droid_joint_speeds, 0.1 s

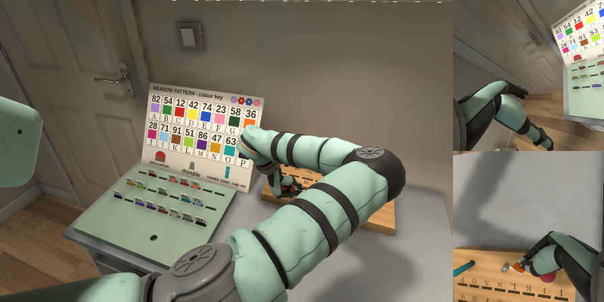R joints 73 92 -71 108 -145 117 77, 437 -511 95, 3 -90 -42, -21 41 -89, 0, tips 12 35 103, 14 43 105, 5 38 53. L joints 149 70 -95 121 -114 103 -123, 446 123 344, 0 1 -100, -98 -19 0, 81, tips 13 10 103, 18 -89 104, 3 -90 105. Torso joints 163. Base. Camera -72 -242 639, 80 -12 -59, -18 -98 -5

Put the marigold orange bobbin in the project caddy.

[0.07, 0.08, -0.10, -0.02, -0.01, 0.03, -0.53, 1.00, 0.000, 0.000, 0.000, 0.000, 0.000, 0.000, 0.000, 0.000, 0.000, 0.00, 0.00, 0.00, 0.00, 0.00, 0.00, 0.00, 0.00, 0.000, 0.000, 0.000, 0.000, 0.000, 0.000, 0.000, 0.000, 0.000, 0.000, 0.000, 0.000, 0.00]
